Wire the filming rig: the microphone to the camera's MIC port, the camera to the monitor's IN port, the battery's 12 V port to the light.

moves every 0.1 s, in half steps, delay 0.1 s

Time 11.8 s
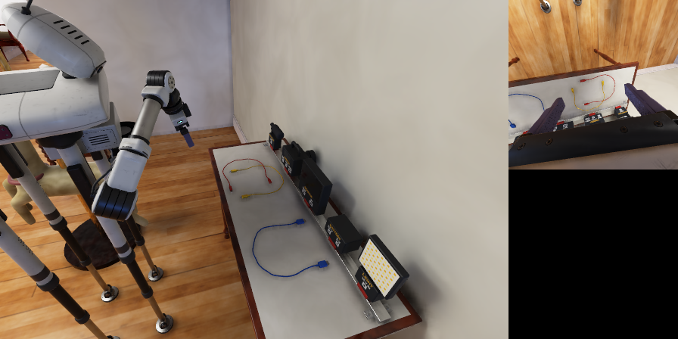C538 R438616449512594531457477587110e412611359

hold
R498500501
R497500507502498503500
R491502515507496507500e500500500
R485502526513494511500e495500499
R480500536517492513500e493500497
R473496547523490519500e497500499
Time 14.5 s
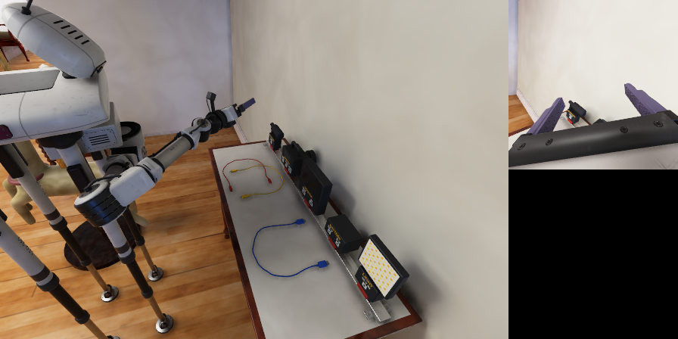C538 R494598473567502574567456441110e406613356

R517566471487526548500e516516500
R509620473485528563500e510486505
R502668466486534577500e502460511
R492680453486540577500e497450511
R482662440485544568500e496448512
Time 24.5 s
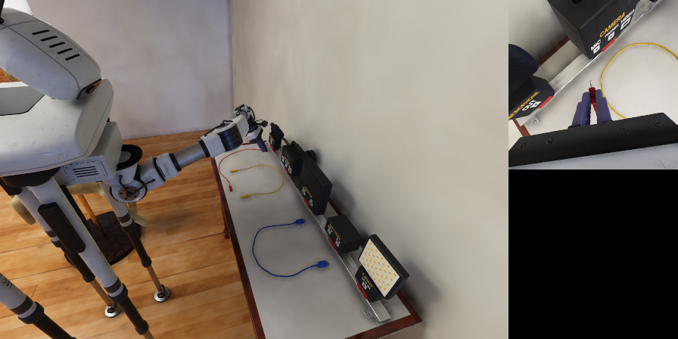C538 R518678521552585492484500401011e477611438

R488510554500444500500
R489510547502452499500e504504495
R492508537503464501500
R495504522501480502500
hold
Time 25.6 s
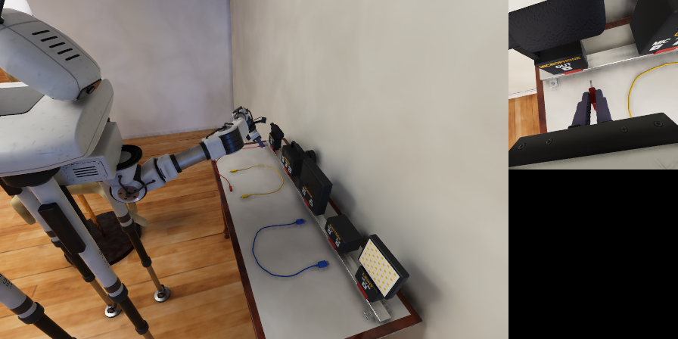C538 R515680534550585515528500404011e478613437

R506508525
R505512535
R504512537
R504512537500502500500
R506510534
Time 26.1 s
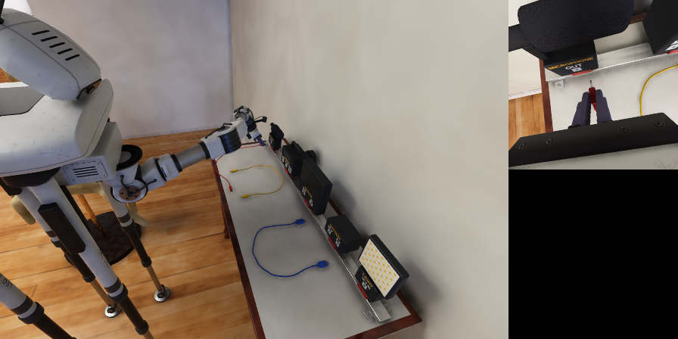C538 R517683542550585514527500404011e475618446

R507508526
R510504520
R513502513
R513502511
R514502508
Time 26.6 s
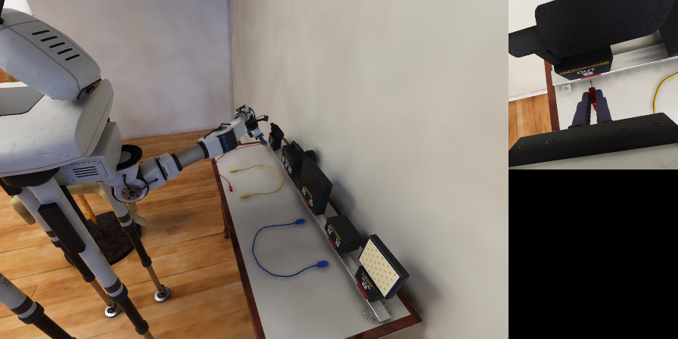C538 R520685547550585514527500404011e472622452

R515500505
R514498503
R512498504
R513500506
R515502505
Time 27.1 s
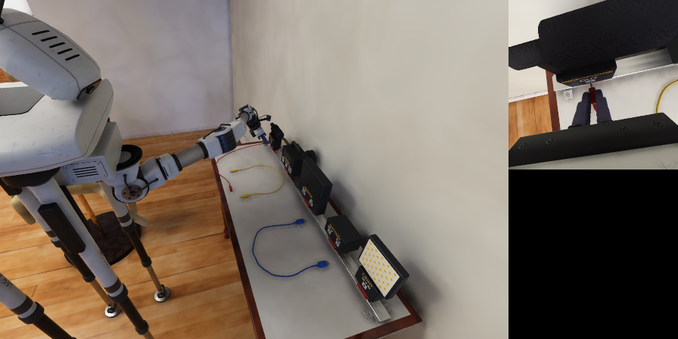C538 R523685548550585514527500404011e470623454

R516500504
R519500505e494500509
R520500506
R523502507
hold
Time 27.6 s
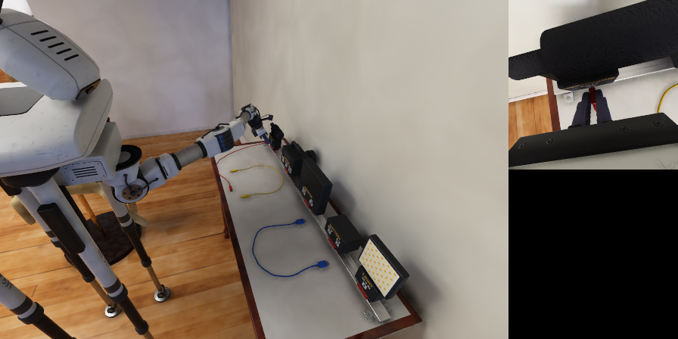C538 R525684549549586513526499404011e468624456

hold
R508502502
R504502500
R500500500
R497500499
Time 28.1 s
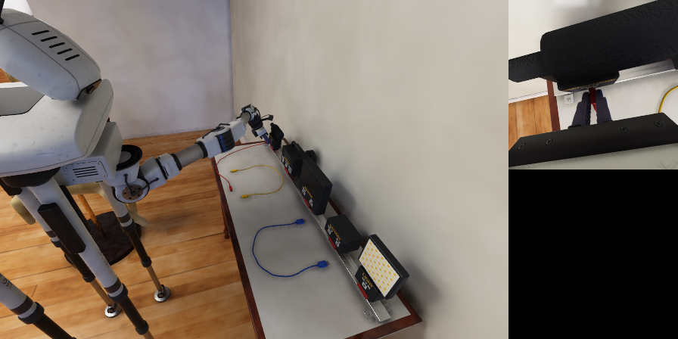C538 R525685549550585514527500404011e469624455

hold
hold
R499500498
R500500500500500500515
hold
R500500500
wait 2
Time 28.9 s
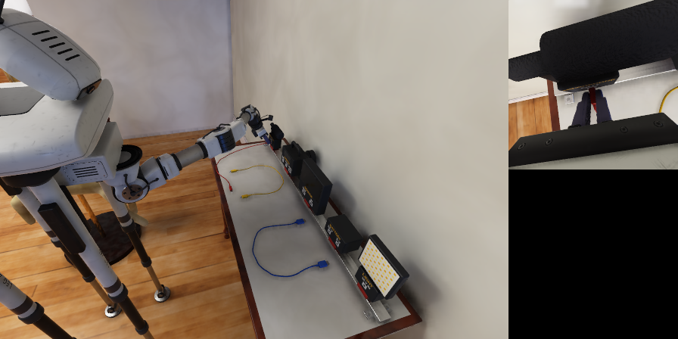C538 R525685549551585514527500404020e469624455

hold
hold
hold
R486478492500502500500
R470456481500506500500
R455448453500524500500e514444466
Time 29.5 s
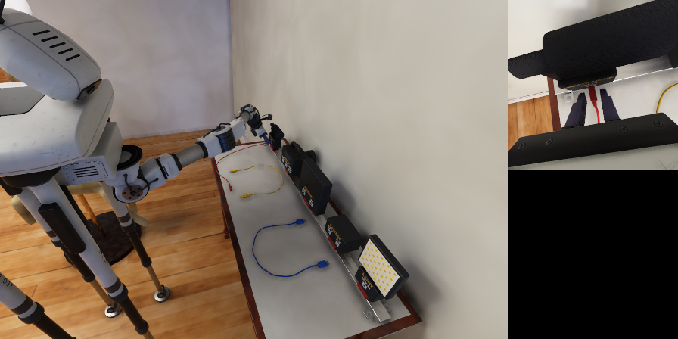C538 R522680547551585513525500403026e471620452

R451460431498538501500e515452463
R466478448498530501500e515490474
R487492480e516538488
Re514564496
Re511570498
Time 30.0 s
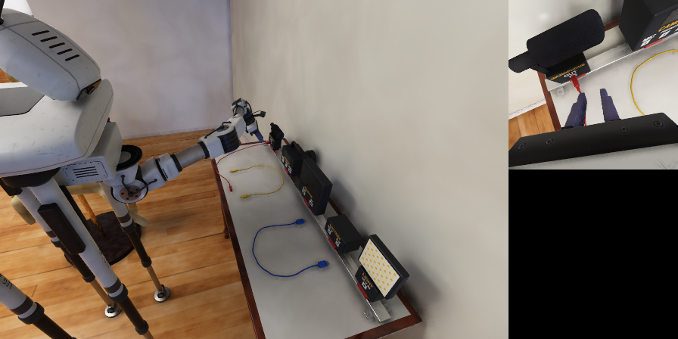C538 R515675538552585504507500400026e475621446

R502500499e505566501
Re501566506
hold
Re491566512
R500498500e485580514
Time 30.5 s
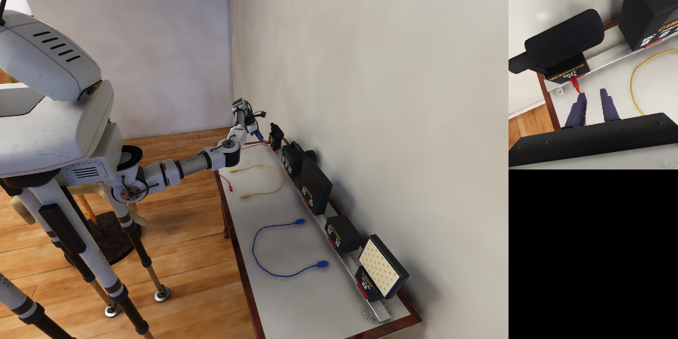C538 R515674538552585504507500400026e475637448

R502504499500502500500e480576517
Re478556518
Re474556518
R500500500e470554520
Re469550522
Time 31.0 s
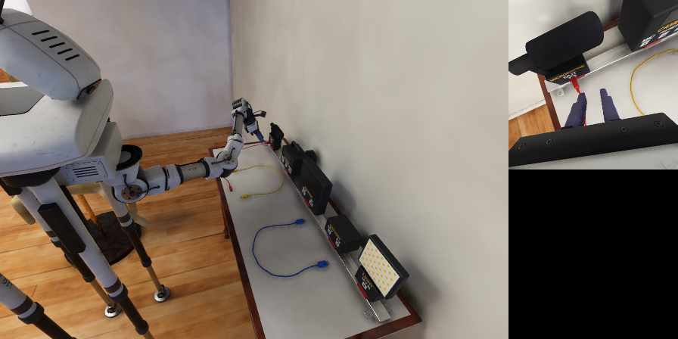C538 R515675538552586503506500400026e469654452

Re465546524
Re463540525
R500500500e462536526
Re459534525
Re457530526
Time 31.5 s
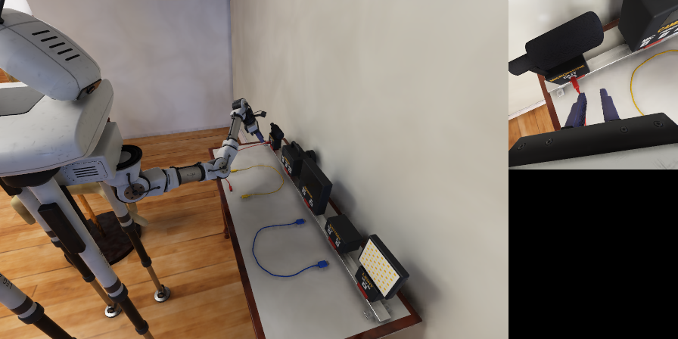C538 R515675538552586503506500400026e459664459

Re456526527
Re457520529
Re456518527
Re456514527
R500500500e454510528
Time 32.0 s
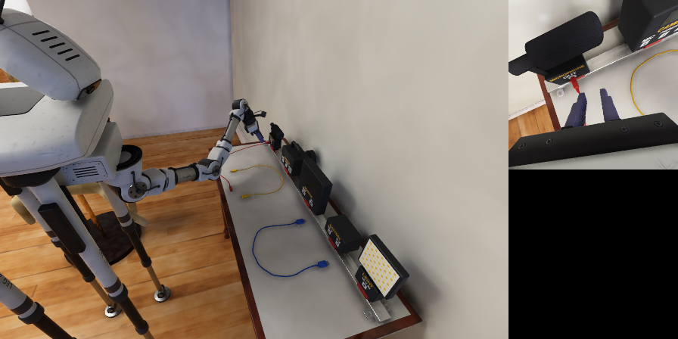C538 R515675538552586503506500400026e448669466

R502500499502502499506e453508526
R486498469500520500500e458518516
R462494427500546500500e469532503
R454494409500558500500e460536503
R455496415500556500500e427524523
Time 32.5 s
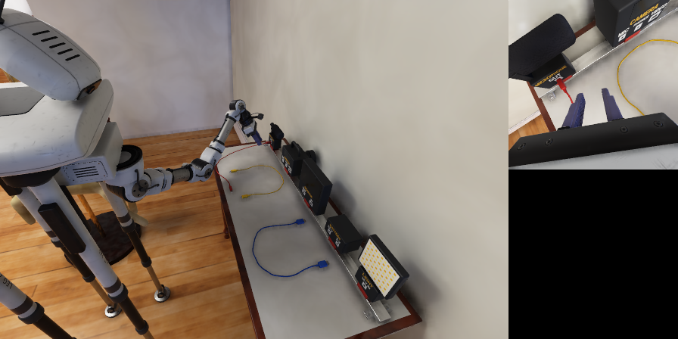C538 R509674526551586491481501402032e437675470

R455500419498554501500e406510538
R450506411498558501500e397502539
R445512398498566501500e398498532
R440516394497570502500e405494525
R438520395497570502500e416490521
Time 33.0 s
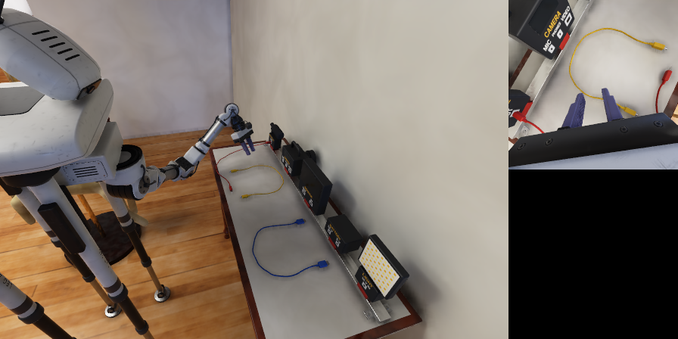C538 R496676502538586467433500425032e412676478

R437524398498570501500e425490515
R438526399498568501500e434490510
R440528401498568501500e441488508
R440528405500566500500e450486507
R448526419500558500500e456480508
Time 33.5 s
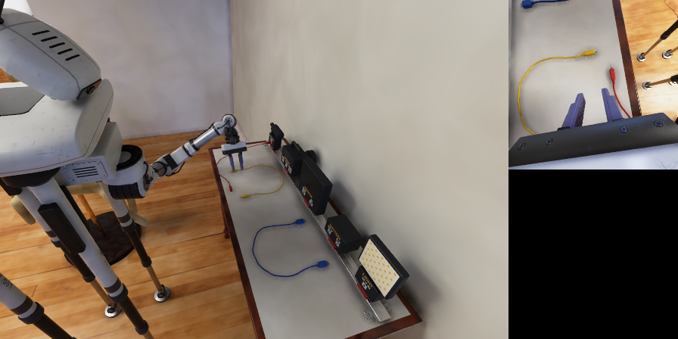C538 R480683476512586451403500476032e395674481

R459520436500546500500e464474510
R475512463498528501500e480478510
Re493490504
hold
hold
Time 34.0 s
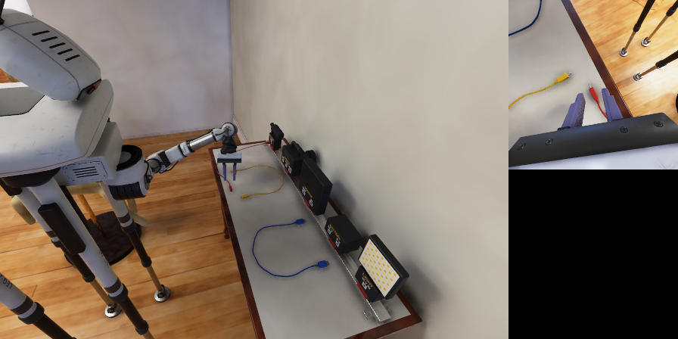C538 R474686467501586449400499497032e390670482

hold
hold
R502512499502502499500e490492504
R502526496e483482506
R503536493e478480506
R503538493e480482505
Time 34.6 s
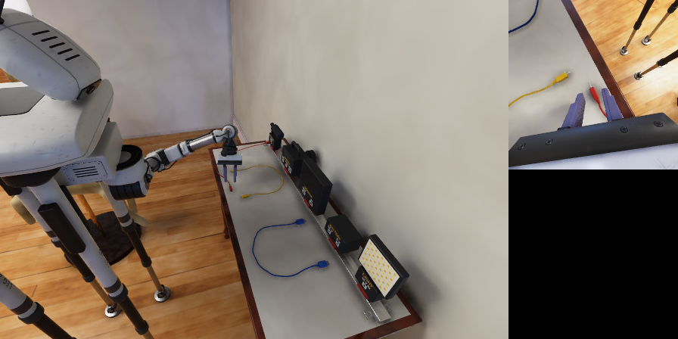C538 R474691466501586450400500498032e388667483

R502534496e486488504
R501528497e489490502
R501522497e489490502
R501518497e490488504
hold
